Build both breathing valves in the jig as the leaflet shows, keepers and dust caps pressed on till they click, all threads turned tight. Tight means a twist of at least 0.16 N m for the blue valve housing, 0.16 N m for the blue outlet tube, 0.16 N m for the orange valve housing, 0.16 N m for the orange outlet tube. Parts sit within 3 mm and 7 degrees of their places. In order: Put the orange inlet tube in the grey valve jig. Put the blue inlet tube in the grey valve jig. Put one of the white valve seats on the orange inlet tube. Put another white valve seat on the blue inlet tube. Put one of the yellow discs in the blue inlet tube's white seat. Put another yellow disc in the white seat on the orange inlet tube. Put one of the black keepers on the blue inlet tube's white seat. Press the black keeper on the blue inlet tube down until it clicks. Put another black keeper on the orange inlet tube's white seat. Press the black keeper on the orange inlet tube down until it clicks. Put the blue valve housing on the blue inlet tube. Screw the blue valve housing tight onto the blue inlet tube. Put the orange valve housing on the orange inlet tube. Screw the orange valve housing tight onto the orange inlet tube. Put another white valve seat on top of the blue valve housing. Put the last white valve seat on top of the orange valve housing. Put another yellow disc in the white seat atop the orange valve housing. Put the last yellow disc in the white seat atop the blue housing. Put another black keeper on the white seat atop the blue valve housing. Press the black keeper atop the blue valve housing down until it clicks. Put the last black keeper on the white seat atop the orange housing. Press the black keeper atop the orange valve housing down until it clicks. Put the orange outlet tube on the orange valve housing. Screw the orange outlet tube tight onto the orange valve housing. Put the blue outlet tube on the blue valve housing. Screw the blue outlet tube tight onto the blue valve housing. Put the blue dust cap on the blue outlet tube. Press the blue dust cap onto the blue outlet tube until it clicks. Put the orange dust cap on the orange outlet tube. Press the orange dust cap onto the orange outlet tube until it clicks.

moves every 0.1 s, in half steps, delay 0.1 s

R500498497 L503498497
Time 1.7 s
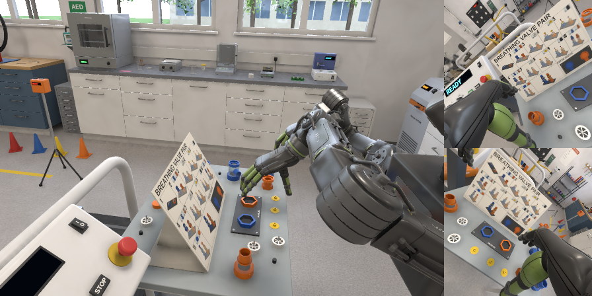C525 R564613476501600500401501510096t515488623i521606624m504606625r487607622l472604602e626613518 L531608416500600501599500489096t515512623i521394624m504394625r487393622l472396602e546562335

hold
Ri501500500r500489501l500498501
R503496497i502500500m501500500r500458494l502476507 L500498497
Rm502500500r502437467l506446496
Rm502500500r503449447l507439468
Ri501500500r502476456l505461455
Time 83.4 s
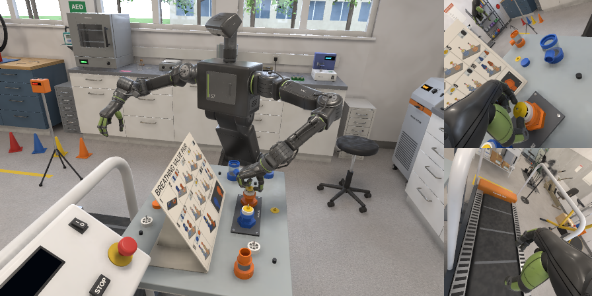C525 R376630562502600498438499422063t515507624i524586626m506586625r490541566l478539559e388601656 L527656485498600501590502456016t517475606i517432608m506456568r490458560l479460554e602581515

hold
hold
hold
Lt499500500i500501500
Lt500501500i500499500
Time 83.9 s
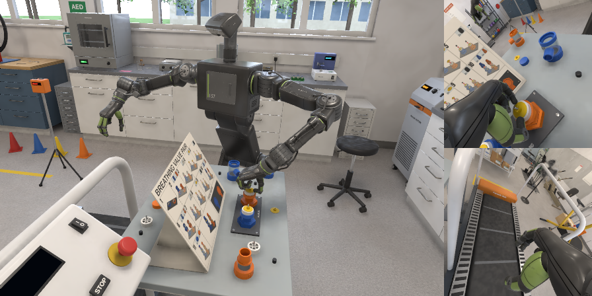C525 R376630562502600498438500422063t515507624i524586626m506586625r490541566l478539559e388601656 L527657485498600501590502456016t517476606i517432608m506456568r490458560l479460554e602581515

Lt500503500i500496500
Lt500505500i500495500
Lt500503500
Li499497500
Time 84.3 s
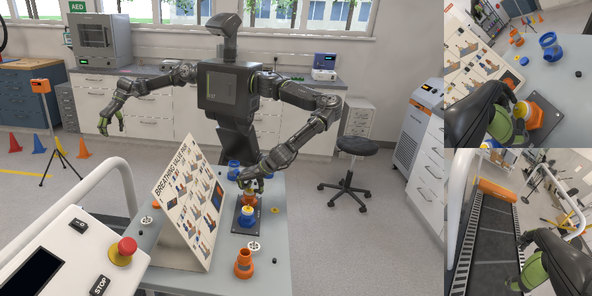C525 R376630562502600498438500422063t515507624i524586626m506586625r490541566l478539559e388601656 L527657485498600501590502456022t517479606i517429607m506456568r490458560l479460554e602581515

Li499498500m500500501r500500501l500500501
L500496500t499502500i499497500m500500503r500501503l500500502
L500484500m500500504r500501504
L501472502m500500504r500502503l500500502
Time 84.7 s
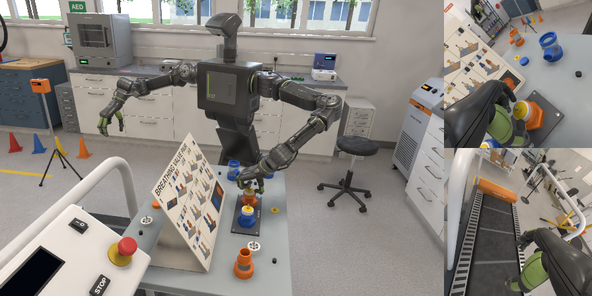C525 R376630562502600498438500422063t515507624i524586626m506586625r490541566l478539559e388601656 L527656485498600501590502456025t516481606i516425608m506457571r490459562l478460556e602580515

L501468502m500500503r500500502l500500502
L501472502m500500502r500500502
L501484502l500500502
L500494503
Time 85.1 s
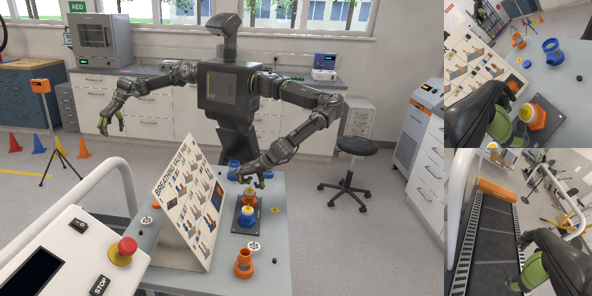C525 R376630562502600498438499422063t515507624i524586626m506586625r490541566l478539559e388601656 L527651485498600501590502456026t516482606i516425608m506457574r490460565l478460558e603579516

Lr500500501
Ll501501501
L503494500t501495500i501505500
L505474491500492500500
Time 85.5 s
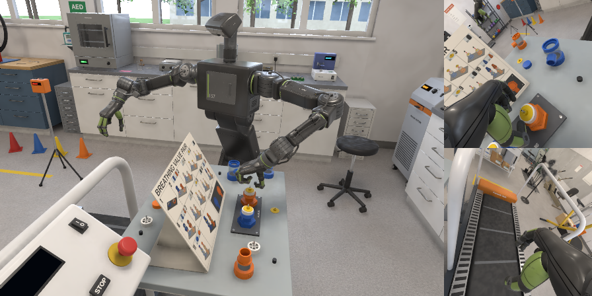C525 R376630562502600498438500422063t515507624i524586626m506586625r490541566l478539559e388601656 L527651485498600501590502456025t516481606i516426608m506457574r490460566l479461560e603579516

L508458475500480500500i501505500
L512470451500464500500i500505500
L518492431500450500500i500504500
L522504420499444498500t500498500e497496497
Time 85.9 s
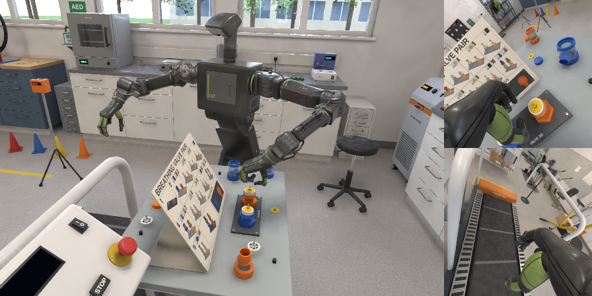C525 R376630562502600498438499422063t515507624i524586626m506586625r490541566l478539559e388601656 L529645475498600501598502480017t517477606i517432608m506457574r490460566l479461560e605578517

L522506420499444498500t500497500e496494495
L521506421499442498500t500499500i500502500e493498495
L522506423499442498500t500498499i500504499m500500498r500500498l500500498e491502492
L521504421499442498500t500499500i500501500m500500501r500500499l501500500e487498490
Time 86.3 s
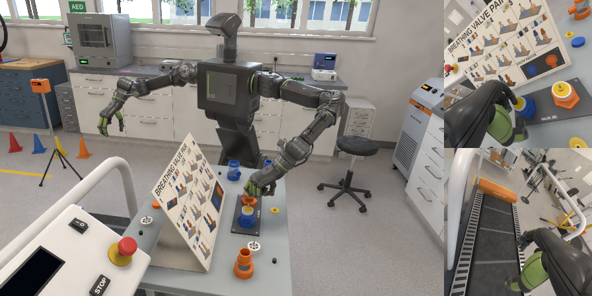C525 R376630562502600498438499422063t515507624i524586626m506586625r490541566l478539559e388601656 L534647457499600501597501524014t517474606i517435608m506457573r490460566l479461559e604577516

L521508421499442498500t500498500i500499500m500500501r500500501l500500501e482494484
L519506420497442500500r500500501l500500501
L521504421499444498500
L522504420499444498500
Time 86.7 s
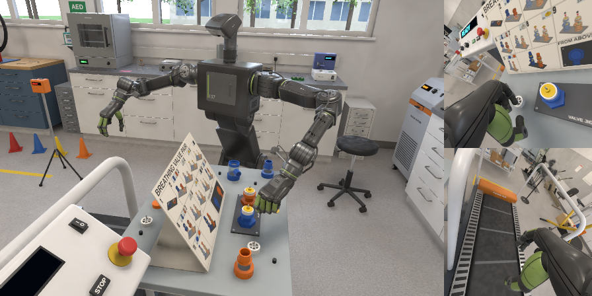C525 R376630562502600498438499422063t515507624i524586626m506586625r490541566l478539559e388602656 L539649439499600501578500562012t517472606i517434608m506457574r490460566l479461560e598576512

L521506418497442497500
L519506420497442497500
L519510422499444498500
L520530430499448498500
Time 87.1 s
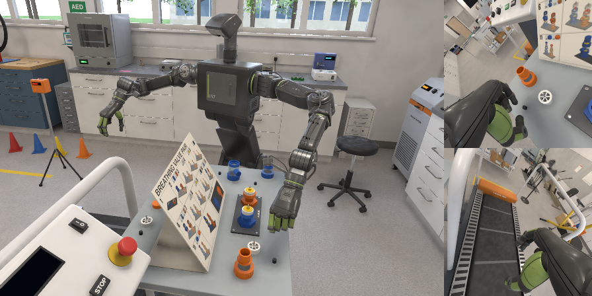C525 R376630562502600498438499422063t515507624i524586626m506586625r490541566l478539559e388602656 L543651421499600501545500589012t517472606i517434608m506457574r490460566l479461560e587576506

L516552440497456497500
L509558464497472497500
L504552486
L502530499
